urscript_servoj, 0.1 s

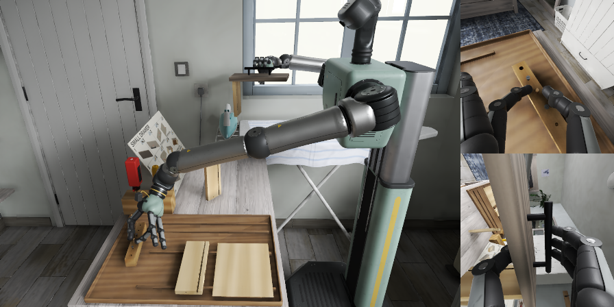R joints 101 116 -94 120 -13 69 86, 377 -342 457, 28 96 -1, 2 1 100, 47, tips 0 -35 145, 23 30 146, 0 30 146, -23 30 146. L joints 70 3 -73 16 -36 -62 -139, 804 312 54, 38 66 -65, 87 -50 0, 15, tips 0 17 145, 23 -102 130, 0 -16 146, -23 -103 129. Torso joints 743. Base. Camera 453 1106 725, 4 -91 -42, -100 -4 -2
servoj([1.7678, 2.0169, -1.6400, 2.0975, -0.2283, 1.2040, 1.4955]) # right
rq_move(159) # right
set_thumb([0.000, -0.035, 0.145]) # right
set_index([0.023, 0.030, 0.146]) # right
set_middle([0.000, 0.030, 0.146]) # right
set_ring([-0.023, 0.030, 0.146]) # right
servoj([1.2209, 0.0454, -1.2741, 0.2837, -0.6293, -1.0867, -2.4316]) # left
rq_move(224) # left
set_thumb([0.000, 0.017, 0.145]) # left
set_index([0.023, -0.102, 0.130]) # left
set_middle([0.000, -0.016, 0.146]) # left
set_ring([-0.023, -0.103, 0.129]) # left
set_torso([0.743])
set_base([0.000, 0.000, 0.0000])

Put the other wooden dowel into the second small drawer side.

servoj([1.7690, 2.0175, -1.6402, 2.0983, -0.2256, 1.2039, 1.4948]) # right
rq_move(189) # right
set_thumb([0.000, 0.003, 0.130]) # right
set_index([0.023, 0.011, 0.142]) # right
set_middle([0.000, 0.010, 0.140]) # right
set_ring([-0.023, 0.011, 0.142]) # right
servoj([1.2175, 0.0434, -1.2749, 0.2801, -0.6221, -1.0845, -2.4353]) # left
set_index([0.023, -0.103, 0.129]) # left
set_middle([0.000, -0.016, 0.147]) # left
set_base([0.000, 0.000, 0.0001])
